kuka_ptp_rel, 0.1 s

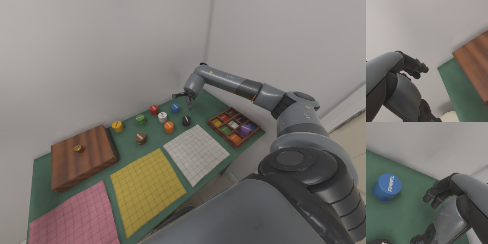R joints 41 70 -39 98 -136 73 -126, 610 -312 902, 0 -11 -99, 94 -34 4, 63, tips 17 7 124, 27 86 125, 6 87 125, -13 41 66. L joints -11 57 35 138 57 -99 34, 420 438 1059, 0 -1 -100, -96 -26 0, 96, tips 17 13 122, 29 -106 123, 6 -107 125, -18 -107 121. Torso joints 626. Base. Head -26 49. Camera 121 -34 1378, 59 -29 -75, -44 -90 0

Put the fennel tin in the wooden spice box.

R: PTP_REL {A1 2.05, A2 -2.60, A3 -1.02, A4 -2.30, A5 -1.23, A6 0.38, A7 -0.81}
R: GRIP(63.4)
